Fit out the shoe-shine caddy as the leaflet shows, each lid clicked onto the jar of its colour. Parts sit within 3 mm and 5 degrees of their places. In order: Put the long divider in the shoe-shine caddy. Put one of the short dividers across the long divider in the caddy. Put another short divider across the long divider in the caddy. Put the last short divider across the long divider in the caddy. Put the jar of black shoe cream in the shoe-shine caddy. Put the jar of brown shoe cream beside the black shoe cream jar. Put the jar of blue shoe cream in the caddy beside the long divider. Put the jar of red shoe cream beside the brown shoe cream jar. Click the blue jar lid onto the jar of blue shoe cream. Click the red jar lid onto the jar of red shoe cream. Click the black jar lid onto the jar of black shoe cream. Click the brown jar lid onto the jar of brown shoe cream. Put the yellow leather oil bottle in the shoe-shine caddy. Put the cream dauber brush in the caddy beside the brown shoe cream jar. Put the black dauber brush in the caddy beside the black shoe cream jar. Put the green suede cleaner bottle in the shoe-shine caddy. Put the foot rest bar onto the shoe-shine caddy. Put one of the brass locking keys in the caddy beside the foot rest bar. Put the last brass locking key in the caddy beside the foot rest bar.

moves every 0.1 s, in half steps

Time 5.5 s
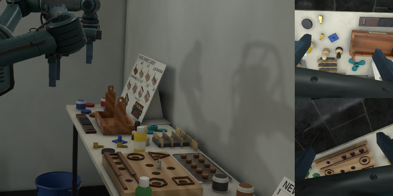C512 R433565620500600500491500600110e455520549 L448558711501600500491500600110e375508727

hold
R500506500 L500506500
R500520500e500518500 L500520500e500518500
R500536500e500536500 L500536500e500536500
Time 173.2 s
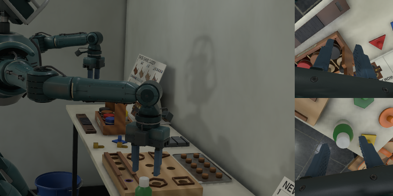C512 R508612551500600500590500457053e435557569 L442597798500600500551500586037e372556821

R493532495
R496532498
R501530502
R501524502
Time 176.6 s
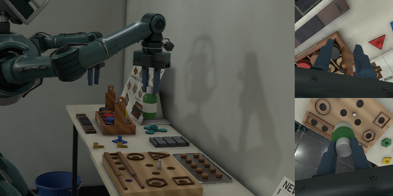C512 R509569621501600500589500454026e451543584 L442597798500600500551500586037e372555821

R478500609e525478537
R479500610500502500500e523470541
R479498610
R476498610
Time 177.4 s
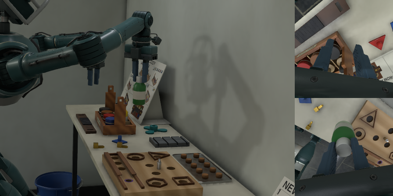C512 R499569670501600501588500452026e463535606 L442597798500600500551500586037e372556821

R479500610
R478500609e517482584
R476500610e511482586
R476498610502502499500e507484590
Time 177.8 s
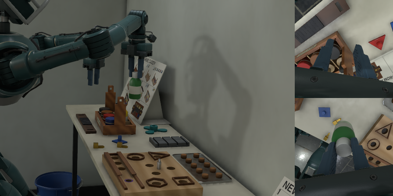C512 R494569693501600501587500451026e467532625 L442597798500600500551500586037e372555821

R478500609
R478500609
R478500609500502500500
R479498610
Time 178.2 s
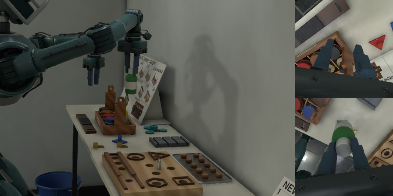C512 R490569713501600501587500450026e466530646 L442597798500600500551500586037e372555821

R478500609
R478506606502502499500
R481516596
R489534569
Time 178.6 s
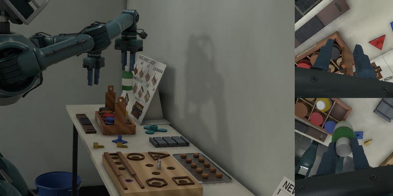C512 R485570736501600501586500449026e460531668 L442597798500600500551500586037e372555821

R495554538
R499568514
R500576503
R502580499
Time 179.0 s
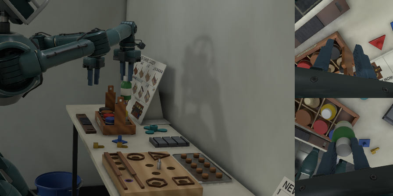C512 R484584744502600501586499449026e460538672 L442597798500600500551500586037e372555821

R500578500
R500566500
R500550500
R500526500
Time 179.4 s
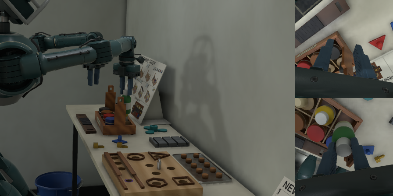C512 R484599744501600501586500449026e463545670 L442597798500600500551500586037e372555821

hold
R500500500
hold
R502502499
R502510499
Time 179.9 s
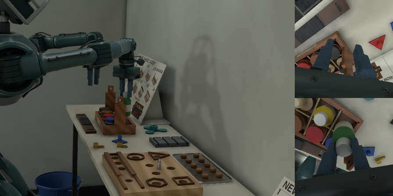C512 R484600744501600501586500449026e463545670 L442597798500600500551500586037e372555821

R500522497
R500532497
R500538497
R502540499
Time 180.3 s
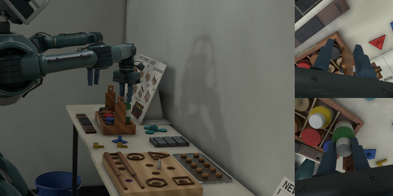C512 R484606743501600501586500449026e464549670 L442597798500600500551500586037e372555821

R502542499
R502540499
R500538500
R500528500
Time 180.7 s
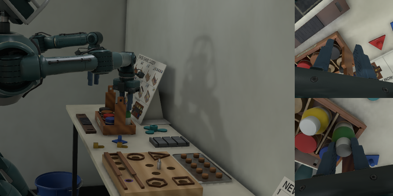C512 R484615743501600501586500449026e464553670 L442597798500600500551500586037e372555821

R498518501
hold
R499504498
hold
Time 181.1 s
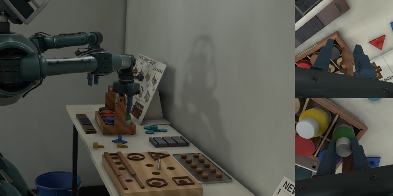C512 R484617743502600502586499449026e464554670 L442597798500600500551500586037e372555821

hold
R500500500
R500496500500500500500
R499496498
R496496498
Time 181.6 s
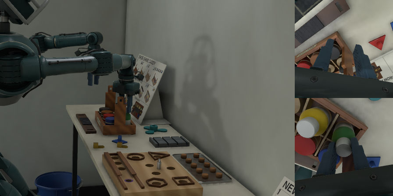C512 R484617743502600502586499449026e464554669 L442598798500600500551500586037e372556821

R497500500
R500502500
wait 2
R500500500
hold
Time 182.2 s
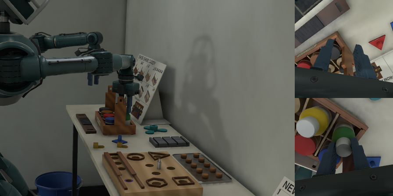C512 R484617743502600502586499449026e464554669 L442597798500600500551500586037e372555821

R500500500500500500513
hold
hold
hold
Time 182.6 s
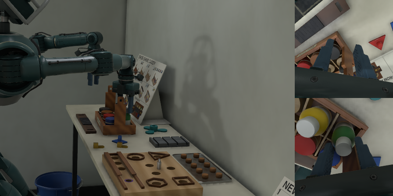C512 R484617743502600502586499449039e464554669 L442597798500600500551500586037e372555821

R500498500 L500502497500502500524
R500480500 L498510488500508500500
R500458500 L497520477500516500500
R499436498 L494530464500526500500
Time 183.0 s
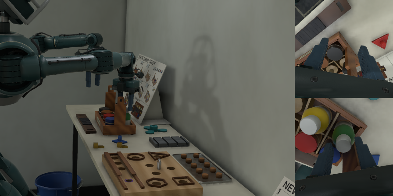C512 R484613743502600502586499449039e464552669 L442599796500600500556500583059e372556821

R499424496 L493538454500532500500
R500418482 L492540449500534500500
R502422465 L492542449500536500500
R505436439 L492542449500536500500
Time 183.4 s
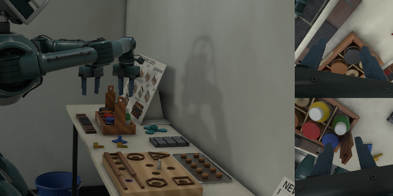C512 R484598740502600502586499449039e465543665 L441607787500600500572500569061e374559820

R507456417 L491544451498534501500
R510476399 L492544449497534500500
R509492391498500501500e516484394 L492548449499536498500
R508502387e511492393 L491554451500536500500
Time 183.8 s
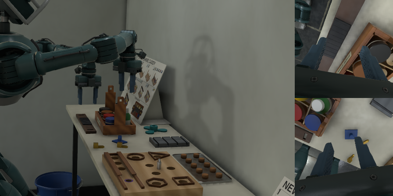C512 R486590722502600502586499449039e469538645 L439616777500600500587500549061e378562820

R510508386 L492558455500532500500
R511510385 L495552468500522500500e521512494
R511512385498500501500 L497540484500512500500
R510510383 L501520494
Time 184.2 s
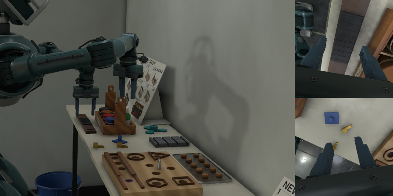C512 R488592695502600502586499449039e469540621 L438628769500600500595500530061e382565818

R509508384e476508401
R509510384e468506404
R510510386498500501500
R511510385 L498502501
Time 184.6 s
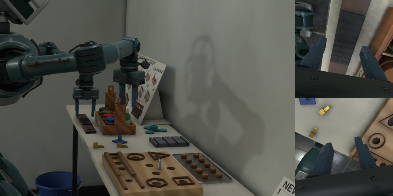C512 R490593674502600501586499449039e462543600 L438629768500600500596500529061e382565818

R511508385497500503500
R510508386 L500500500
R509508391
R507506411
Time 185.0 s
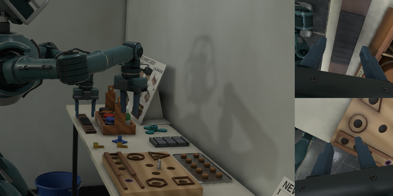C512 R492595647500600500586500449039e452547584 L438629768500600500596500530061e382565818

R505504439
R503502469
hold
hold
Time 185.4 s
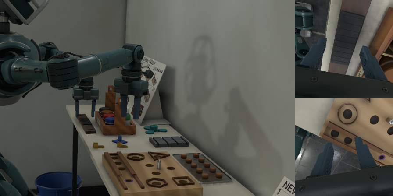C512 R493596639500600500586500449039e448549579 L438629768500600500596500530061e382565818

hold
hold
L507504486
L512510474
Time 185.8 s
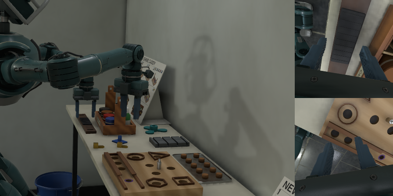C512 R493596639500600500586500449039e448549579 L439630767500600500596500530061e383566818

L512522474
L507530484
L504534492
L500530497
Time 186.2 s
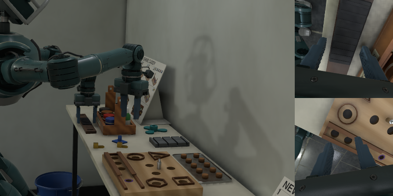C512 R493596639500600500586500449039e448549579 L440635764500600500595500530061e387569816

L500518500500502500500
L500506500
hold
L500500500500500500460
L500500500500500500460
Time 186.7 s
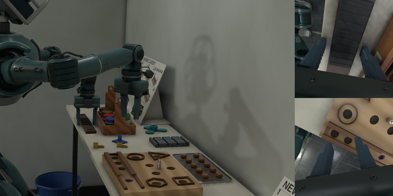C512 R493596639500600500586500449039e448549579 L440637763500600500596500529061e388570816

L500500500500500500460
L500500500500500500460
L500500500500500500460
L500500500500500500490
L500500500500500500490
L500500500500500500490
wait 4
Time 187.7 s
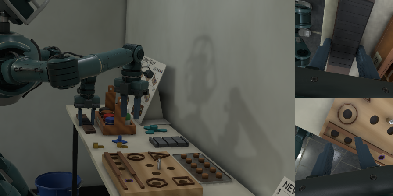C512 R493596639500600500586500449039e448549579 L440637764500600500596500529044e388570816

L500482500
L500462500
L503440500
L500428500
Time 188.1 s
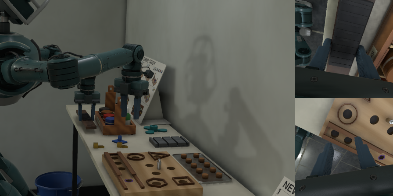C512 R493596639500600500586500449039e448549579 L440632764500600500596500529044e387567816

L500422500
L500422500
L502422499
L504422499
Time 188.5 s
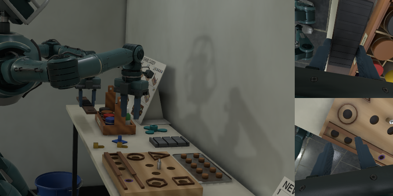C512 R493596639500600500586500449039e448549579 L440616764500600500596500529044e387561817

L510420497
L519420492
L537424482500502500500e540466483
L557434474500504500500e555466473
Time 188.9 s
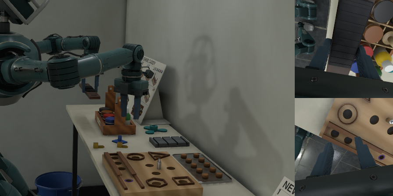C512 R493596639500600500586500449039e448549579 L443599762500600500596500529044e392555815

R500502500 L570452469500506500500e566470461
L570472469500506500500
L550492479
L525506490
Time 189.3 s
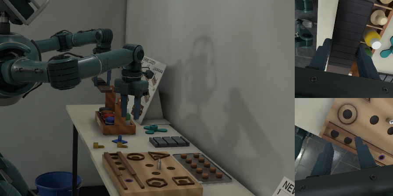C512 R493596639500600500586500449039e448549579 L457590756499600500597501525044e405550807

L507510496
hold
hold
L500500500
L501500502
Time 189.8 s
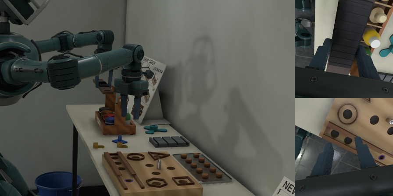C512 R493596639500600500586500449039e448549579 L458592755500600500597500525044e405551807

L513500503500502500500
L525500505
L539502510
L547504513502500499500
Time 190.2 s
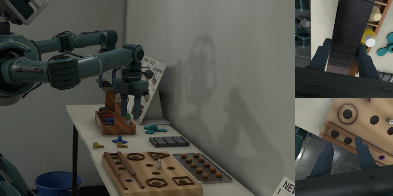C512 R493596639500600500586500449039e448549579 L463592756500600500597500524044e408551805

L549504512
L544504510
L529510507
L514514504
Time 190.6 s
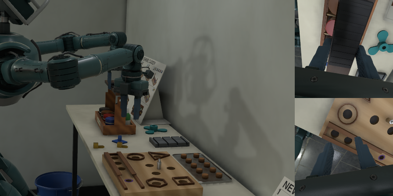C512 R493596639500600500586500449039e448549579 L472594759500600500597500524044e412552802

L504508502
L503502500
hold
L500500500500502500500
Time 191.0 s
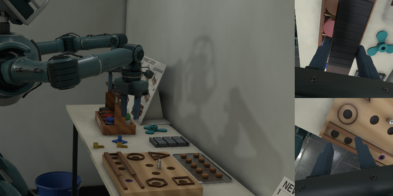C512 R493596639500600500586500449039e448549579 L473595759500600500597499524044e412553801

hold
hold
hold
L499502498500498500500
L499504498
